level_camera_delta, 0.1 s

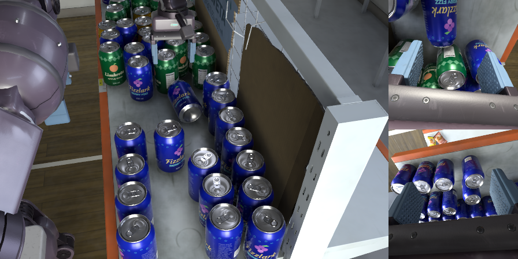R -234 424 516, 0 100 0, -20 0 98, 94. L -51 528 800, -2 98 -18, -99 -5 -15, 77. Camera 683, 0 70 72, 100 0 0

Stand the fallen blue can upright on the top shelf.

R500500500500500500500 L524515494499484501500
